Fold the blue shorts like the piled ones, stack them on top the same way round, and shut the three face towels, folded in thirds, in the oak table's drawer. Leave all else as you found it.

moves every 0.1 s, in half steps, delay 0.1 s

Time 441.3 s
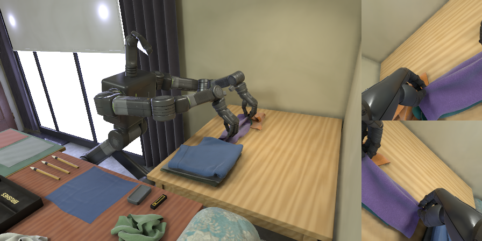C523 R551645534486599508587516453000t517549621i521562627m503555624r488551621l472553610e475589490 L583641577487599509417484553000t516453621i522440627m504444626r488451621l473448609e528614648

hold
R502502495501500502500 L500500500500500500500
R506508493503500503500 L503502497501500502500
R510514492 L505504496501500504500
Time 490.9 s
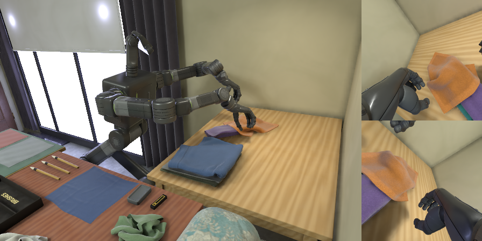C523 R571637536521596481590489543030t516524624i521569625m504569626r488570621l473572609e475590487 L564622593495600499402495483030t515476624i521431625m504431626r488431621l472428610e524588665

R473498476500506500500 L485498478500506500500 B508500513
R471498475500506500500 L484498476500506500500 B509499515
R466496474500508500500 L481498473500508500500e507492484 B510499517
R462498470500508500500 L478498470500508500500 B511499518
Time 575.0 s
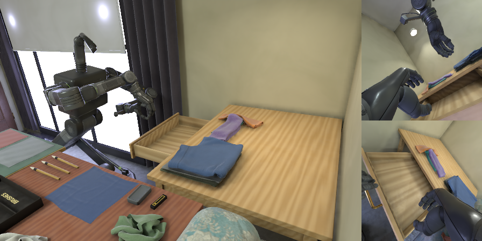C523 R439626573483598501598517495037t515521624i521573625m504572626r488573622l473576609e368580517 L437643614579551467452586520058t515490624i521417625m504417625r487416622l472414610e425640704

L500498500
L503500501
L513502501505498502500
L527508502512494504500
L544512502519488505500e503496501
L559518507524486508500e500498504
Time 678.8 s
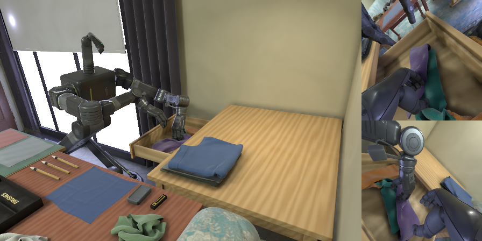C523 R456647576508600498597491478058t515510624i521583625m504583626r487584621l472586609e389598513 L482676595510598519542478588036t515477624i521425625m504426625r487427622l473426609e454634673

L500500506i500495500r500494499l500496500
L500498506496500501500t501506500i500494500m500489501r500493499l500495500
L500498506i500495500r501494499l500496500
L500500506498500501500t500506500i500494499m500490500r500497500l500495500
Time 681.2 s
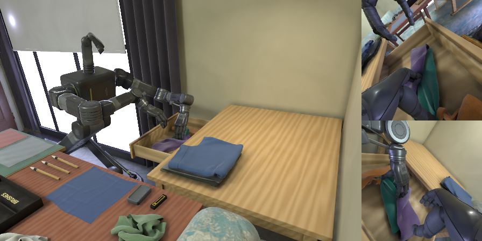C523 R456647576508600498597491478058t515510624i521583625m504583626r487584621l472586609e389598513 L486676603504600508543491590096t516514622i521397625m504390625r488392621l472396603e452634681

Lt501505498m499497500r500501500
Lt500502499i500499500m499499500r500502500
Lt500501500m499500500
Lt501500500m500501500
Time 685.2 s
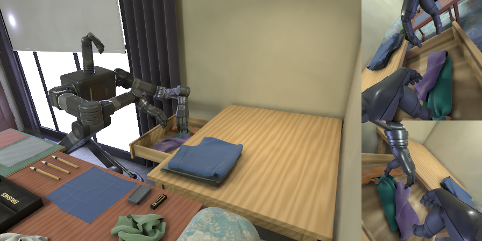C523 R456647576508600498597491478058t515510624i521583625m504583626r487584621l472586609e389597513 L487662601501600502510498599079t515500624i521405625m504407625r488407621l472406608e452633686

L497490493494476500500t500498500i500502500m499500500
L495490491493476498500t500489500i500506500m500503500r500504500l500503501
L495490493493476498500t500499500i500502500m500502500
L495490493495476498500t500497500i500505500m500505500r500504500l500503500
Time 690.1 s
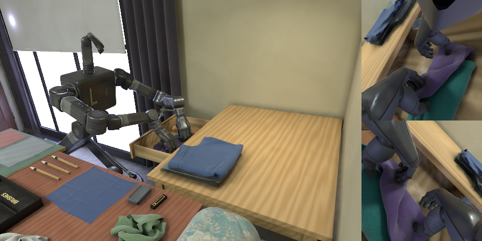C523 R468680563490599504592511462046t515516624i521577625m504577625r487578621l473580610e391613519 L486677591495599516470483594046t515484624i521423625m504423625r487422621l473420609e451638676

R496504500500500500500i500499500m500499500r500499500 L498500501503500501500t500499500i500501500m499501500r500501500l500502500
R496504500501500502500t500504500i500498500r500494500l500495500 Lt500495500i500502500m500501500r500506500l500505500
Rt501518497i500491499m500495499l500493500 L498500501504500500500t501481497i500509499m500505499r500507500l500506500
R494504500501500502500t500504500i500496500m500496500r500497500l500498500 L497500503504500500500t500496500i500504500m500505500r500503500
R495504498501500502500t500498500i500497500m500496500r500497500l500497500 L497500503505500502500t500499500i500503500m500504500r500502500
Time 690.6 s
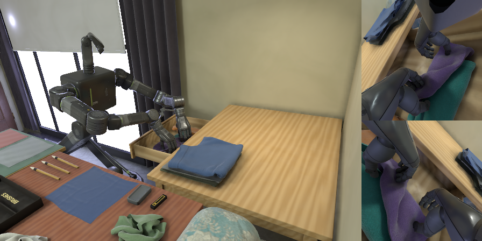C523 R467680564489599505592512462041t515519624i521574625m504575625r487574621l473576610e391613519 L486677591495598517470482594037t515477624i521426625m504425625r487427621l473425609e451638675

R495504498501500504500t500504500i500498500m500499500r500495500l500495500 Lt500494499i500504500r500504500l500504500
Rt501518496i500490498m500496499 L499500503504500500500t502475492i500513497m500505498
R494504500501500504500t500502501i500497500m500496500l500498500 L497498503504500500500t504462484i499521494m500510497r500504500
R495504498501500504500t500495501i500498501r500498500l500497500 L497498503505500502500t504467484i499521493m500511497r500504500l500503500
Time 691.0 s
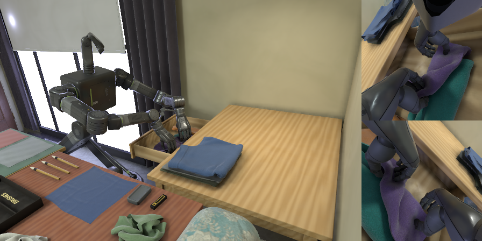C523 R467680564486599506591515462025t515528623i521565624m504570624r488568621l473571610e391613519 L486677592494598520470479593011t516459620i521436624m504431624r487431621l473430609e452637675

R497504497502500506500i500499501m500497501r500496500l500496500 L498498501505500502500t503478488i500517494m500509498r500504500l500504500
R494504500502500506500m500496500 Lt504478488i500519494m500509498r500504500l500505500
R494504500501500508500i500496500m500496500r500495500l500495500 L498496501499500498500t503478488r500504500l500505500
R492504501501500508500m500495500 L497494503t503476487i499520493m501509497r500504500
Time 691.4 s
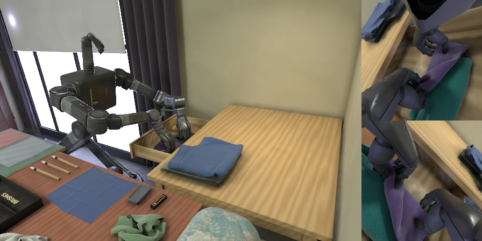C523 R467680564483598508591518463026t516524623i521564625m504567625r488565621l472567610e391612520 L486677592493597522471477593003t517454619i521437624m504436624r487436621l473434609e452637674

R494504500504500509500t500507499i500497499m500499499r500496500l500496500 L497496503495500498500t503475486i499521492m501510497r500504500l500503500
R494504500504500511500t502525494i499489496m500495498r500497500l500497500 L496496506485500495500t504474485i499522491m501511496l500503500
R495504498505500513500t504538485i499481492m500491496r500497500 L495496508475500490500i499523491r500502500
Rt504538482i499481492m500489496l500498500 L497494508477500492500t504474484m500512496
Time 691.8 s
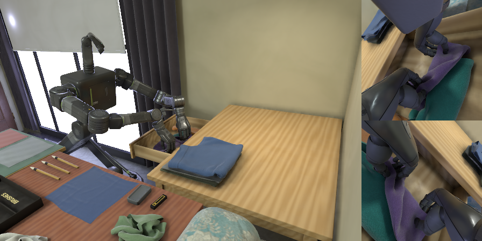C523 R466680564476597510589526463011t516533622i520557623m504562624r488560621l472562610e392612521 L486676593495599516470484594002t517454619i521437625m504436624r487440621l473439609e450639679

R497502499501500504500i500483493m500491497r500497500l500496500 Li499524491r500501500
Rt504531484i500481493m501492498r500496500l500496500 Lt503473484r500501500l500501500
Ri499480492m501491498r500496500l500496500 Li499524490m501512495r500502500l500502500
Rt503532483i496479491m501490497r500496500l500496500 Lt504472483i499525490m501513495
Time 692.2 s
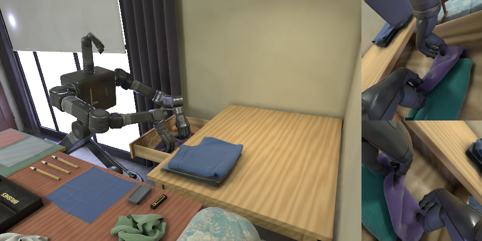C523 R466680564474596511589529464003t517538621i523556624m504556623r487556622l472558610e393612522 L486676593498600508470492595002t517454620i521437625m504437625r487442622l473440609e449639682

Rt504534482i498478490m500489496r500496500l500496500
Ri500477490r500496500l500496500 Lr500501500
Rt504535480i498476489m501488495 L497498499t501471483m500512495r500501500l500501500
Rt504536480r500497500l500497499 Lm500512495
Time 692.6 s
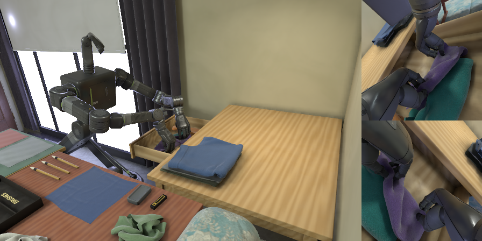C523 R466680564474596511589528464002t516538622i521555625m503555624r487551622l472553610e393612522 L486676593498600508470492595001t520454620i526438626m504438625r487443622l473441609e449639682

R493500498i498475489m501488495r500497500 L496496500t501470482r500501500
R491494499500500500500t504537479 L494492500497496499500i494526489m501512495r500502500l500501500
R489486498499498498500t504538479i497475488m500487495r500498500l500499500 L493488503495492498500m501512495
R488478496499496496500t504539478i497474487m501487494r500498500l500498500 L491484504493490498500l499501500
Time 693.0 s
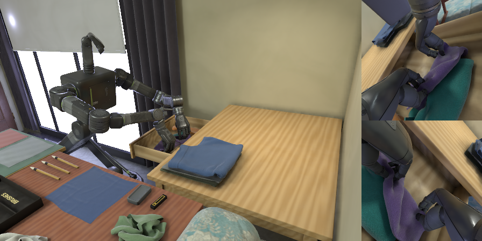C523 R466679564474596511589528464002t517537623i522554626m504554625r487549622l472550609e393612521 L485676593498600507469492595000t519453620i523437626m503439625r487444622l473442609e449639682

R486470492498496494500m501487494 L488482502492488497500i503528489
R486468492498496494500t504540477i497473487 L486484501492488497500m502512494
R486468492498496494500e488492481 L486484503492486497500t504470481l500501500
R485470495498496494500m499487493 L484488504492486497500i502528488
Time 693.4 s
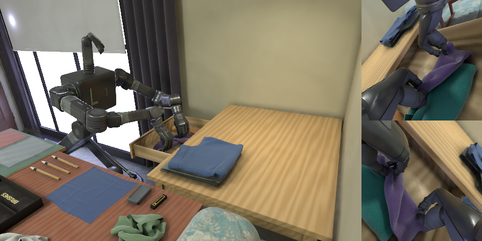C523 R464675563477597509590525465001t517537623i522554626m506553625r487547622l472549609e391609518 L484673593500600502462498593000t518453621i518437626m503439626r487445622l472443609e447640685

R483470494498494494500i497473486 L484488504492484497500m501513494
R482470492498494494500t505541477i497472486m501487493 L482490503492482495500
R480472493499494496500 L482490503492482495500t503470481r500501500
R480474493500494496500m502487494 L480492504493482494500
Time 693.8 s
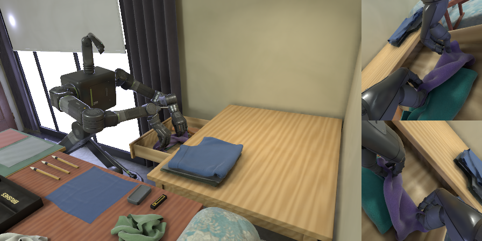C523 R461670562480598507592521468001t517537623i522554626m503552625r487547622l472549609e388607514 L481671594502600497453504588000t518453621i519437626m504439626r487445622l472444609e445642689

R481476495500494494500 L482490503494484496500
R484480493t503541476 L482492503494488496500
R487486494499496496500 L488494502497492497500
R492492497
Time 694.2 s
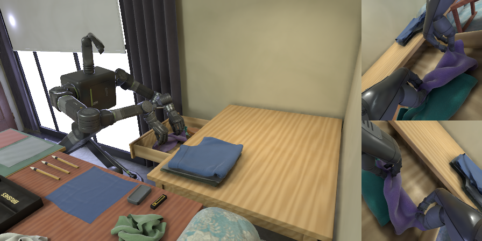C523 R458665561483598505594517471001t519537624i522555627m509552625r487547622l472549609e385605510 L478670594506600492444510582000t518453620i519437626m504439626r487446622l472444609e441644692

L498498501500498500500
hold
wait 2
L494500502499496498500
R500498500 L489504504499490496500
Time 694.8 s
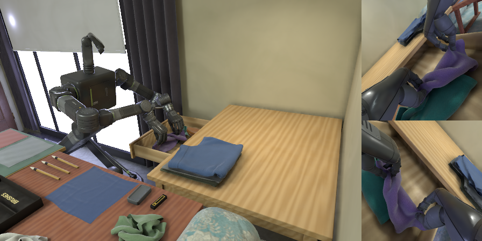C523 R458665560484599505595517472001t519538624i522555627m509552625r487547622l472549609e384605510 L477669594506599491442510581000t518453620i519437626m504439626r487446622l472444609e441645692

R502500499 L483508505497482497500
R504500500 L479510506497478497500
R506502500 L479512506496476495500
R506502500 L481514507496478495500
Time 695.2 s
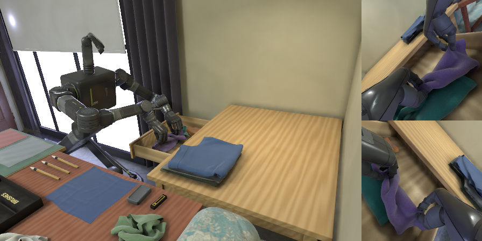C523 R458665560484599505595517472001t519538624i522555627m509552625r487547622l472549609e385605510 L475671595508599490435513575000t518453620i519437626m504439626r487446622l472444609e438647692

R506502498 L484514504496480495500e479516502
R504500499 L489512504499484496500e484512502
hold
hold
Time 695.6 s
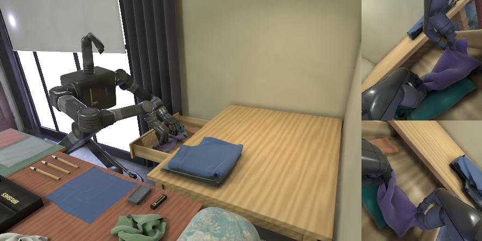C523 R460666560484599505595517472001t519538624i522554627m509552625r487547622l472549609e386605511 L472674596513598489426517564000t518453620i520437626m504439626r487446622l472444609e433651693

L498498501500500500500
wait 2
L496500501t502476487i500525491m501511495
L496500501503500501500t501479490i500522492m501510496
L496498501503500503500t500487494i501518494m501508496r500499500l500498500
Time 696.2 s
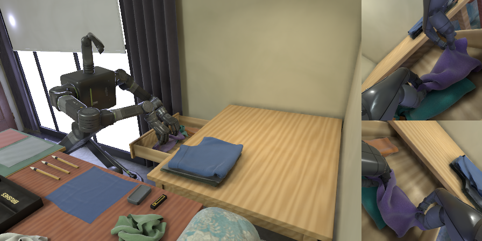C523 R460666560484599505595517472001t519538624i522554627m509552625r487547622l472549609e386605511 L472674597513598489425517564000t517453621i519437626m504439626r487446622l472444609e433651693

L496498501504500505500t499501500i502510497m501504498r500496500l500495500
L494498502505500507500t497517503i501499499m500496499r500489500l500490500
L494496502505498507500t496513503i500503499m500501499r500495500l500495500
L494494502504500505500t497517502i500496499m500495499r501491499l500493500
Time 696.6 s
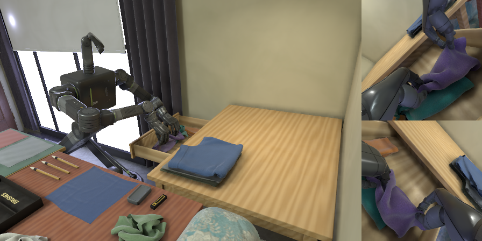C523 R460666560484599505595517472001t519538624i522554627m509552626r487547622l472549609e386605511 L472674597510599491425514565006t517459622i521438626m504438626r487441622l472439609e434651692

L494494502503500503500t499507501i500498500m500498500r500497500l500497500
L496494501503500503500t500508500i500492499m500492499r500493500l500493500
L496494501t500501500i500497500m500496500r500498500l500497500
L496492501503500503500t500505500i500493500m500492500r500494500l500493500
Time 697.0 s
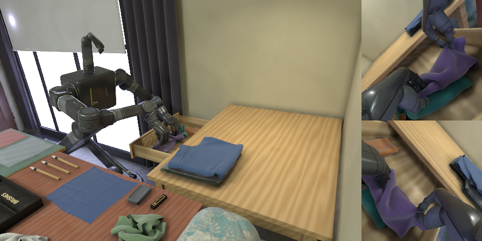C523 R460666560484599505595517472001t519537624i522554627m509552626r487547622l472549609e386605511 L471673598507600494424509565027t515475624i521433625m504432625r487432622l472431609e435650691

L496492501t500502500i500497500m500498500r500497500l500497500
L496492501t500507500i500494500m500495500r500493500l500493500
L496494501501500502500
hold
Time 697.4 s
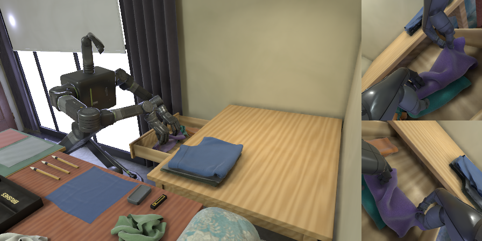C523 R460666560484599505595517472001t519537624i522554627m509552626r487547622l472549609e386605511 L470673598506600495424508565035t515478624i521428625m504427625r487427622l472426609e436650691

Lr500499500
hold
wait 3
L498490501
L496480501i500499500m500499500r500499500l500499500
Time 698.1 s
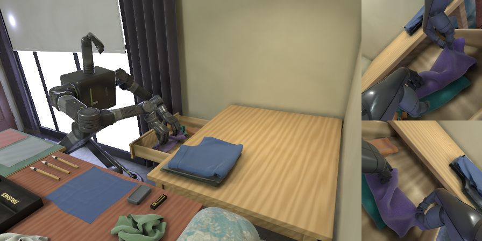C523 R460666560484599505595517472001t519537624i522554627m509552626r487547622l472549609e386605511 L470672598505600495424507565042t515482624i521425625m504425625r487424622l472422609e436650691

L498468505
L500462506
L502460506500504500500
L507464506502508499500
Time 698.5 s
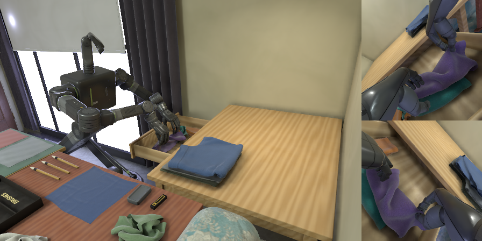C523 R460666560484599505595517472001t519537624i522554627m509552626r487547622l472549609e386605511 L470667599505600495424507565043t515482624i521424625m504424625r487423622l472421609e438648691

L513464506502512499500
L519466505500512500500
L525466503500512500500
L527470502500512500500
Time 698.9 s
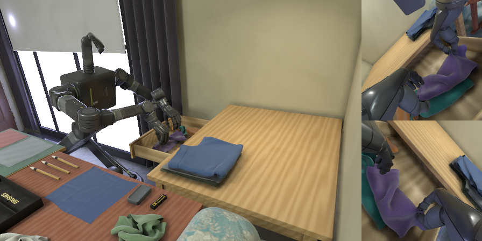C523 R460666560484599505595517472001t519537624i522554627m509552626r487547622l472549609e386605511 L474660600505600495429507570043t515482624i521424625m504424625r487423622l472421609e442644691

L525474503500510500500
L520480503500508500500
L513486501
hold
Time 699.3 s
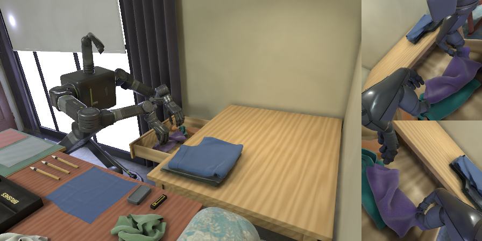C523 R460666560484599505595517472001t519537624i522554627m509552626r487547622l472549609e386605511 L478656601504600495434507575043t515482624i521424625m504424625r487423622l472421609e444641692

hold
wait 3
L496500500
hold
hold
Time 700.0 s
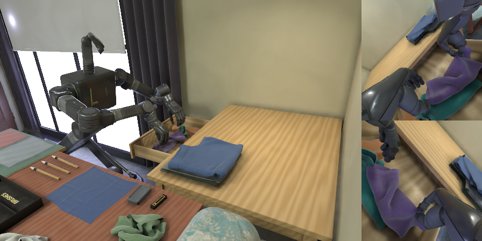C523 R460666560484599505595517472001t519537624i522554627m509552626r487547622l472549609e386605511 L479656601505600495434507575043t515482624i521424625m504424625r487423622l472421609e444641692

hold
L506500489503496501500
L518502480504492505500t500499500r500501500l500501500
L531508469508488510500i500501500m500501500
L536512465511486511500m500502500r500502500l500502500
